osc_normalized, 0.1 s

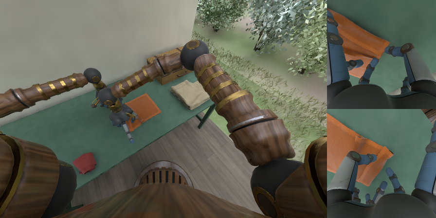R 440 251 880, 2 -4 -100, -41 91 -5, 45, tips 0 -32 179, 146 0 158, 0 33 179, -146 0 157. L 585 377 880, 1 -4 -100, -41 91 -4, 35, tips 0 27 178, 141 0 162, 0 -28 178, -141 0 162. Base. Head 0 56. Camera 108 5 1553, 55 0 -83, 1 -100 0

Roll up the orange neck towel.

[-0.016, 0.022, 0.000, 0.000, -0.004, -0.013, 0.58, 0.000, 0.011, -0.006, -0.008, 0.000, 0.006, 0.000, -0.014, -0.009, 0.006, 0.000, 0.007, -0.011, 0.015, 0.001, -0.004, -0.001, -0.010, 0.59, 0.000, 0.000, 0.000, 0.000, 0.000, 0.000, 0.000, 0.000, 0.000, 0.000, 0.000, 0.000, 0.000, 0.000, 0.000, 0.000, 0.000]
